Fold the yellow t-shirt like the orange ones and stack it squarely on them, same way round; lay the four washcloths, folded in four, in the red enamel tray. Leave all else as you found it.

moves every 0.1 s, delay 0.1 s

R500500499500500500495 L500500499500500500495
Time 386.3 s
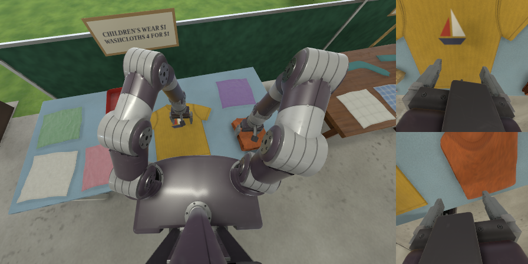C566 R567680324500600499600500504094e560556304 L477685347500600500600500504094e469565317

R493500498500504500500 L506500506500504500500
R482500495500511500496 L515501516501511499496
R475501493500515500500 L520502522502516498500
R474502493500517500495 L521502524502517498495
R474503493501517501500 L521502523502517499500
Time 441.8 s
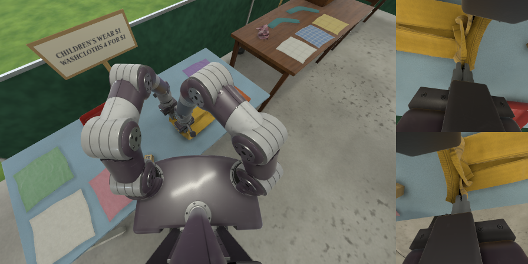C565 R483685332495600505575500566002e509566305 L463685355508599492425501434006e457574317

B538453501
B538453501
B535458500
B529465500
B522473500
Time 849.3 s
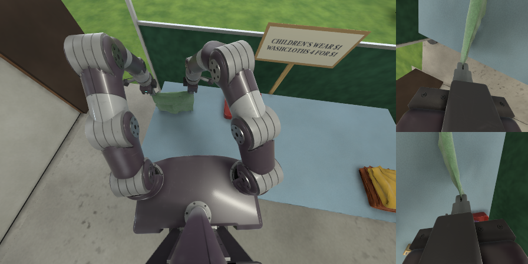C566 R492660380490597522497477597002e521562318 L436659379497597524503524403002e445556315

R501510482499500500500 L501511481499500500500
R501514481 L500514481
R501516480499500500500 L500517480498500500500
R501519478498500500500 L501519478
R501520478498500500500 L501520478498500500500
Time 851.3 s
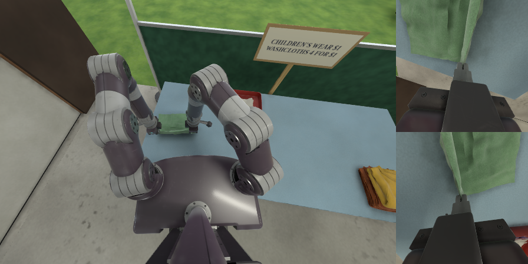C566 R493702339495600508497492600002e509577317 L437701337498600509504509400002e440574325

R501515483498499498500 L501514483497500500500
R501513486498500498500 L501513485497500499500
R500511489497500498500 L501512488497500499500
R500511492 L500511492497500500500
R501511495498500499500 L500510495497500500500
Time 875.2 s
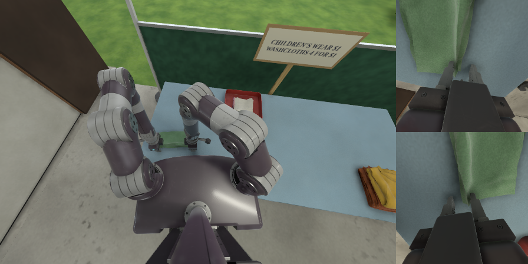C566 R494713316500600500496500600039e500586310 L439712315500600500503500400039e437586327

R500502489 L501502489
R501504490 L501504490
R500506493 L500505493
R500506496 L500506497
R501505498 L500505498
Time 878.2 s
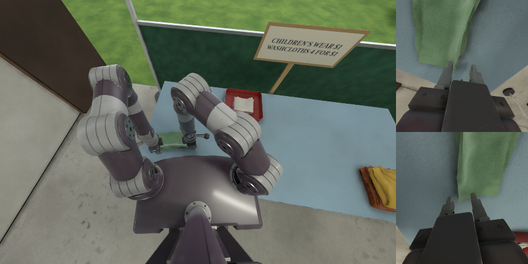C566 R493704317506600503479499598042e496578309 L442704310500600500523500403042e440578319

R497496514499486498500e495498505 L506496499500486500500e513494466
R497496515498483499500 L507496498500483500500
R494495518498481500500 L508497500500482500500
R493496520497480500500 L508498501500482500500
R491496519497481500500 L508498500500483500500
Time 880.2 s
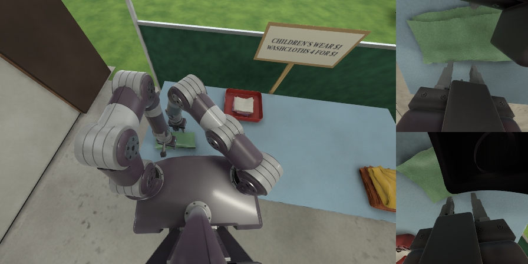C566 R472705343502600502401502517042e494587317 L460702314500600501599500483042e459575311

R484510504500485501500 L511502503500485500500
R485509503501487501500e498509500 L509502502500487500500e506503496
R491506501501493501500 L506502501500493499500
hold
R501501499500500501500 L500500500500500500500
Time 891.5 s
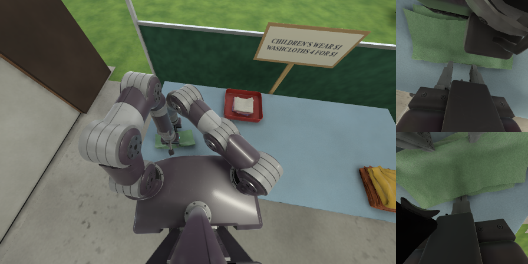C566 R464712344500600494400500496002e492598319 L463704317500600502600500503042e463577312

R500498502494500500500 L500505511502500500500
R500498503494500500500 L500506514
R501499503494500500500 L500506514501500500500
L500504510
hold
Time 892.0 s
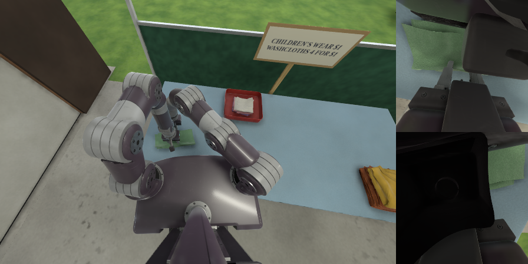C566 R464711346501599484400500496002e494602321 L463707324500600504600500503042e462580314

hold
hold
L501504497
L501507495
L502509495499500500500
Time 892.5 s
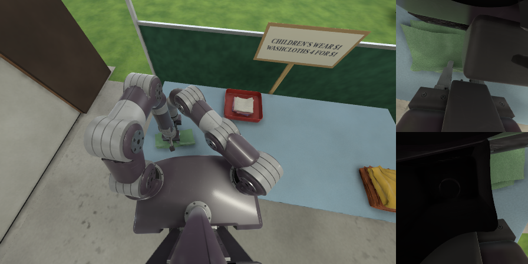C566 R464712345501599483400500496002e494602322 L463708323500600504600500503042e462581315

L502508496
L501508498
L500508498499500500500
L500507498
L501508499
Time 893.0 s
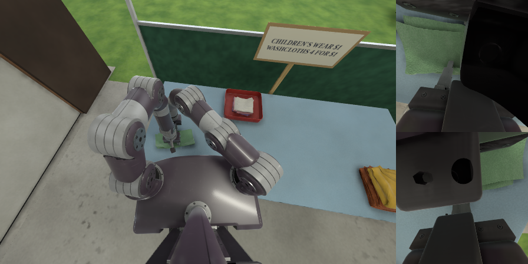C566 R464712346501599483400500496002e494602322 L463712322500600502600500503041e463585316

L501509499
L500508499
hold
L500507499
hold
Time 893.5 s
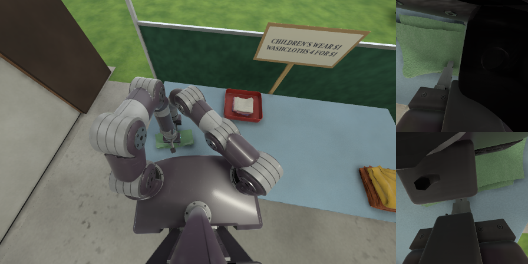C565 R464712346501599484400500496002e494602322 L463713322500600502600500503041e463586317

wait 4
L500507499500500500495
hold
hold
hold
L500507499501500500496
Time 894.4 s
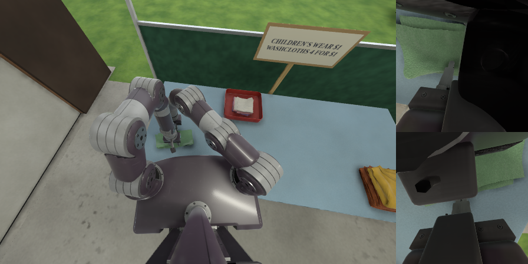C566 R464712346501599484400500496002e494602322 L463713322500600501600500503037e463586317

hold
L500507499501500500494
hold
L500507499500500500496
hold
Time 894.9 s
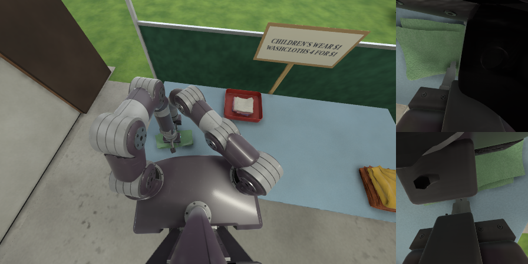C565 R464712346501599484400500496002e494602322 L464713322501600502600499503030e463586317

L500507499500500500493
hold
L500507499501500500495
hold
L500507499500500500494
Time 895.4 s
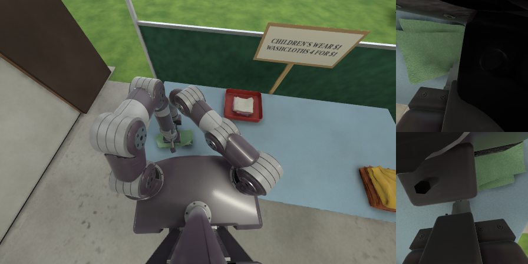C565 R464712346501599483400500496002e494602322 L464713322501600502600499503018e463586317

hold
L499507499500500500493
L499507499501500500493
hold
hold
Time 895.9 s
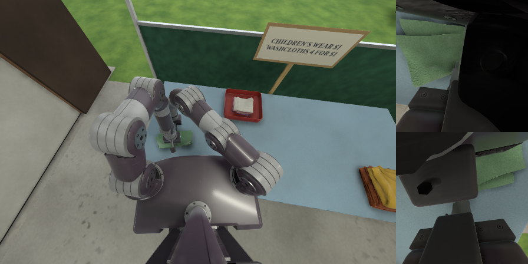C565 R464711346501599483400500496002e494602322 L464713323501600502600499503009e463586318

L500507499500500501500
hold
hold
L499504499
R500499500501500500500 L499502499
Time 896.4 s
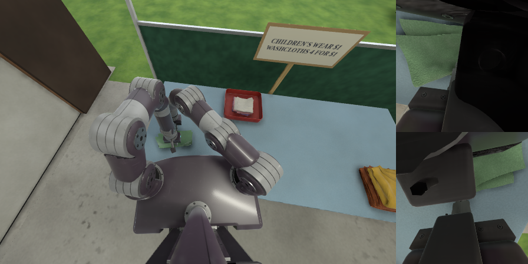C565 R464711346501599483400500496002e494602322 L464713323500600502600500503009e463586317

R500497500 L500499499
R500496500501500500500 L500496499501500500500
R500496500502500500500 L500493500
R500495500 L500491501501500500500
R500493501502500500500 L500490502502500500500
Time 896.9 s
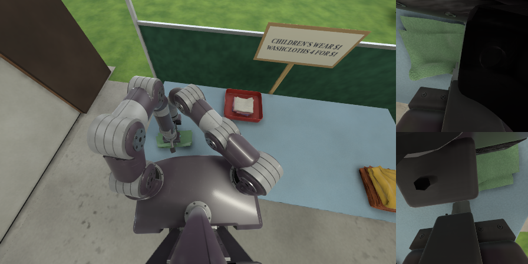C566 R464710346501599485400500496002e494600321 L464711322500600502600500503006e463584316

R501493501 L500491502
R500495500501500500500 L501495501
hold
L500500500
hold
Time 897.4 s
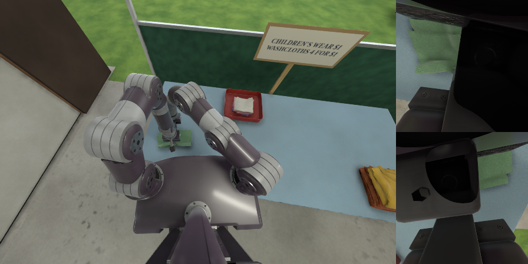C566 R464707346501599488400500496002e494597321 L464707323500600504600499503004e463581315

R501498500 L500497500
R501489501 L501489501
R500480502 L501481502
R500477503e502489499 L501478503e500478501
R501478504e505485498 L501478504e499478500
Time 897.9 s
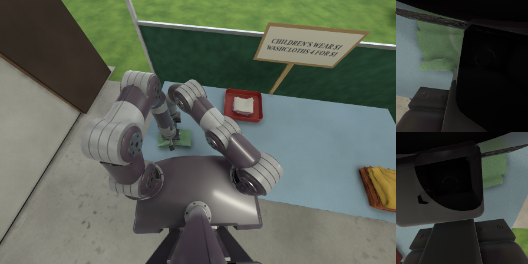C566 R464703347501599488400500496002e495593320 L464703324500600504600499503004e462576313

R502478506500502500500e505486500 L501479505500501500500e498481493
R502478507500504500500e506486500 L501479507500503500500e497483487
R504480506500507500500e506488501 L500480508500507500500
R505481507500509500500e508487500 L500481509500509500500
R507481509500510500500e508489502 L500481510499510500500
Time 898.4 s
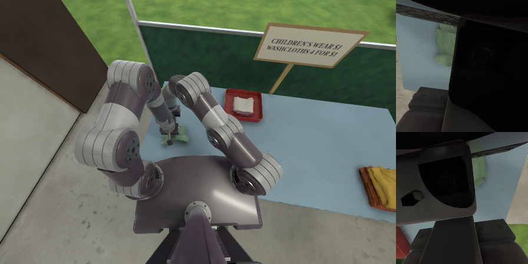C566 R465691350500599488400500502002e498586320 L464691328501600505600499498004e461566309

R509482511500510500500e509490503 L500482512499510500500
R510482512500510500500e510490503 L500482514500510500500
R510484511500508500500e509492503 L501485512500508500500
R506492506500505500500e506496502 L501492506500504501500
R502498501e501499500 L500498502500502501495
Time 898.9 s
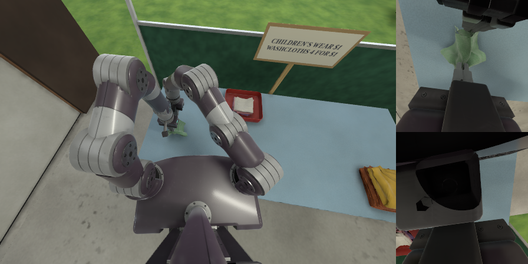C566 R469681356497599488402500519002e503580321 L464682334502600504598499480004e459560305

Re499500500 L500500499500501500500
hold
hold
R501500499
hold
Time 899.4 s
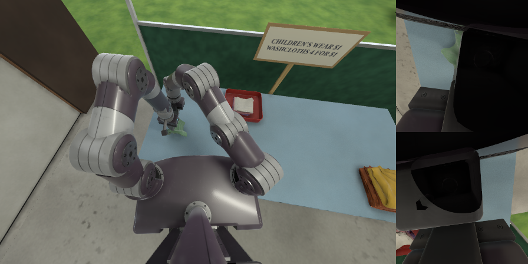C566 R470681357497599488402500521002e503580321 L464681335502600504598499479003e460560305

hold
hold
hold
hold
hold
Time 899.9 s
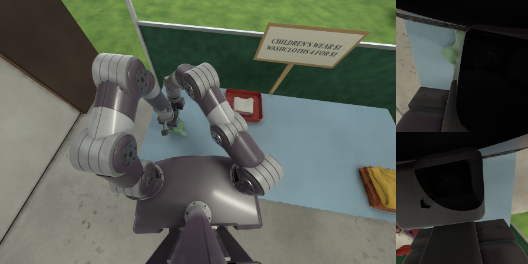C566 R470681356497599488402500521002e503579321 L464681334502600504598499479003e459560305

hold
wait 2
R505496501500505500500 L501497503501505501500
R509492502500511501500 L501493506501511501500
R511490503501514501500 L502491507501513501500
R512491504501513501500 L502491508501513501500
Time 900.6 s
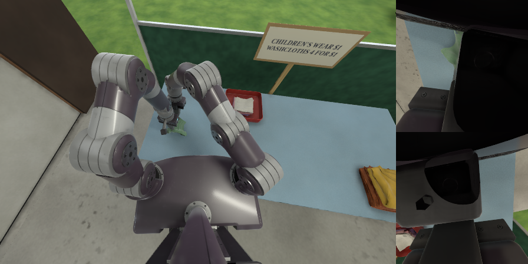C566 R472679357496599488404499528002e505577321 L464680336501600504596500471003e460559305

R512492504500513501500 L502491510500514501500
R511492505500513501500 L502492511500514501500
R511492506501513501500 L503492512501513502500
R512492506501514501500 L503492512501513502500
R512493507501514501500 L503493512501513501500
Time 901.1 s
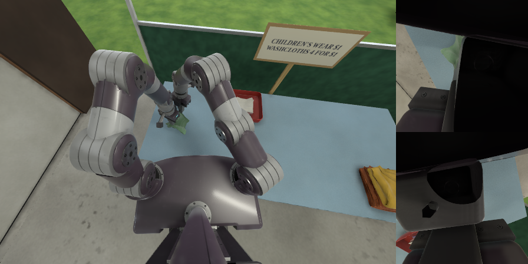C566 R477675360491599491414497551002e510572321 L465675342500600505586502449003e460557305

R512493507500513501500 L503493514501513501500
R512493508501513502500 L503493514502513501500
R512493508503513502500 L503493515503513502500
R512494508504512503500 L504494516504513503500
R513494509505512503500 L506494517505512503500
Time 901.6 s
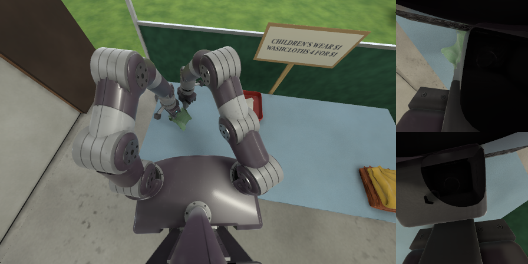C566 R484671364487599496429493570002e516567321 L466671349499600508571506430003e461557306

R513494511505512503500 L507494519505512503500
R513494512505512503500 L508494520505512503500
R514495513505512503500 L509495522505512503500
R514495513505512503500 L509495523506512502500
R513495514505513502500 L509495523506513503500
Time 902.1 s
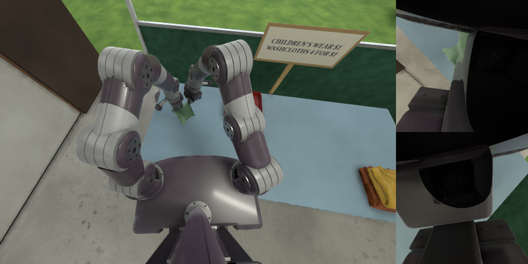C566 R490668371481598509447483583002e521563321 L470668360496599516553516417003e463558307

R512495515505512502500 L510495524506512503500
R512495516505512503500 L510495525505512503500
R512495517505512503500 L509495526505512503500
R511495518506512503500 L509495526506512502500
R510495519507511503500 L509495526507511502500
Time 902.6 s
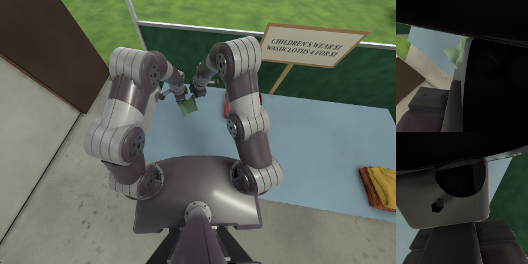C566 R497666379480596521468473591002e526561321 L475666374496596526532526409003e466561311

R509495520508508502500 L508495528508509502500
R510495522508506501500 L508495529509506502500
R510496524509506501500 L508496530509505501500
R509496526510505501500 L509496531509505501500
R509495528510505501500 L508496532510505501500
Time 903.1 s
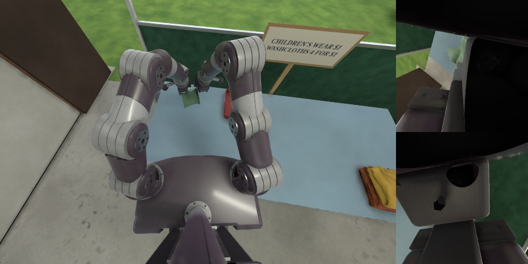C566 R502663391481591537483460590002e528562323 L479663389497592539517539410003e468565315

R509496530509506502500 L508495533510506501500
R509496531509506502500 L509495535510506501500
R509496532510505501500 L509496536510505501500
R508495534510505501500 L509496537510505501500
R507496532509505501500 L508496535509505501500
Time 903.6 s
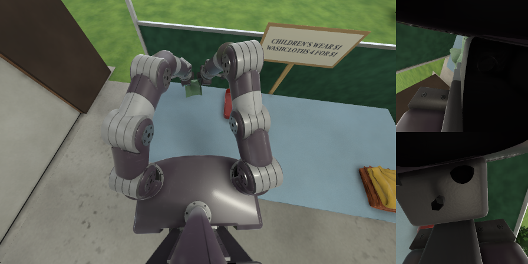C566 R507661408483583553492445583002e530567327 L484661408500584554507554416003e470573321

R505497520506503501500 L504497522506503501500
L501499507503501500500
L500499499
hold
hold
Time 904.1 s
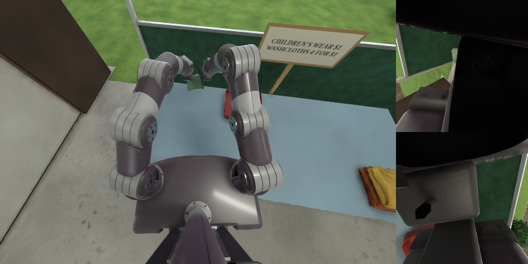C566 R509660417485578561497438578002e531571330 L486660418502579561503561421003e471578325

hold
hold
hold
hold
B500497499
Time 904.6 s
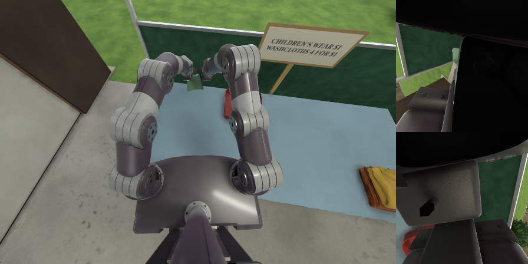C566 R509660417485578561496438578002e531571330 L486660418502579561503561421003e471578325

B499489495
B497476489
B495462483
B494451478
B493444475
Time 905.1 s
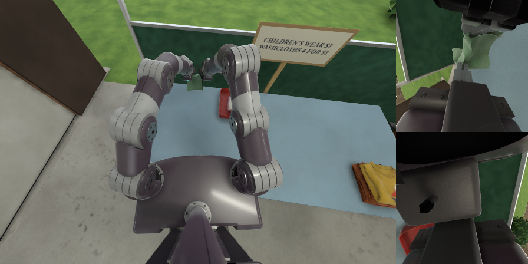C566 R510660417485578561496438578002e532571329 L487660417503579561503561421003e472578325

B492439473
B492438472
B492440472
B493445475
B494453479
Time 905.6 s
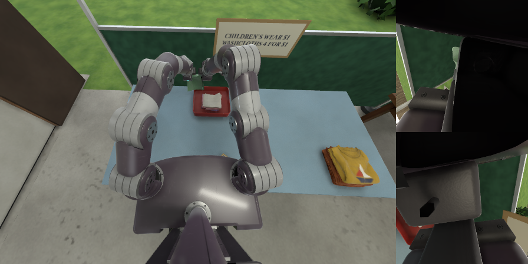C566 R509660417484578561496438578002e530571329 L486660417502579561503561421003e470578325

B496465484
B497477489
hold
R498500499500501500500
hold
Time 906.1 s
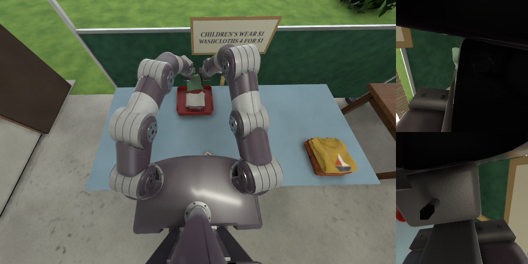C566 R508660417484578561497438578002e529571330 L486660418502579561503561421003e469578325

hold
hold
hold
hold
hold
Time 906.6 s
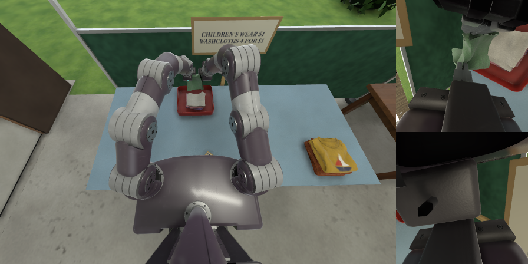C566 R509660417485578561497438579002e530571330 L486660418502579561503561421003e470578325

hold
hold
R501508504503500500500 L501507504503500500500
R501515509505500500500 L501514509505500500500
R501519511506500500500 L501518511506500500500
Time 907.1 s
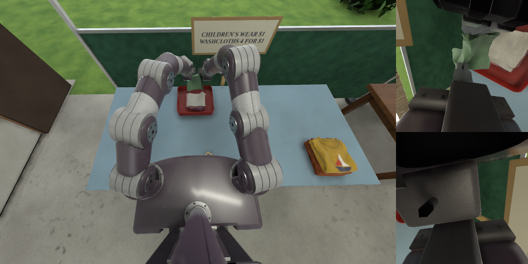C566 R509661418485577562497437578002e531572330 L486661418502579562503562421003e471580326

R501517510507500500500 L501517510507500500500
R501517507506501500500 L501516507506500500500
R501518505505501500500 L500516505505500500500
R501518505504500500500 L500517505505500501500
R500515504504500501500 L500516504504500501500
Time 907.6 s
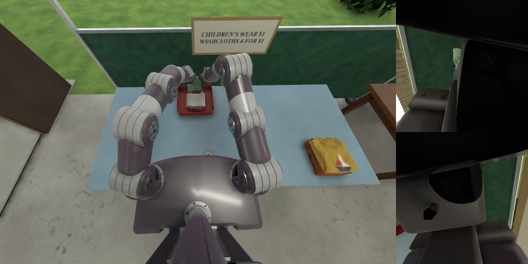C566 R510671423485571569497430571002e530581335 L487671423502572569503569428003e471592326

R500511499 L500511500503500500500
R500508494501500500500 L500508495501500500500
R500507489499500500500 L500506490499500500500
R500506486498500500500 L501506485498500500500
R500506484497500500500 L501505483498500500500
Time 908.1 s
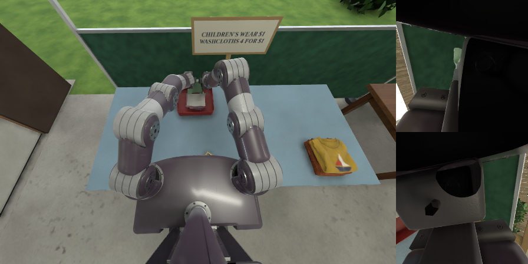C566 R510678422484569571498428569002e529585336 L487677422502570571503571430003e471600324

R500506483497500500500 L500507482497501500500
R501508481497500500500 L500508481496500500500
R501509480496500500500 L500510481496500500500
R500509480496500500500 L501510481496500500500
R500511481496500500500 L500511481496500500500
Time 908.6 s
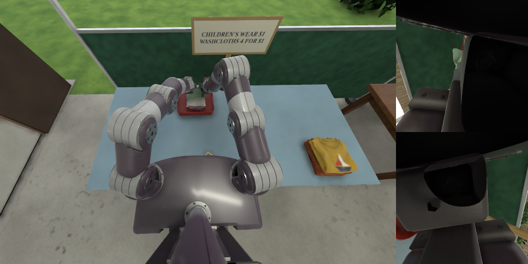C566 R510681413485573567498432573002e529583335 L487681413502574567503567426003e471598320

R500512482496500500500 L500512481495500500500
R500513482495500500500 L501513482495500500500
R500513483495500500500 L501514483495500500500
R500514484495500500500 L500514483495501500500
R500515484495500500500 L500514484495501500500
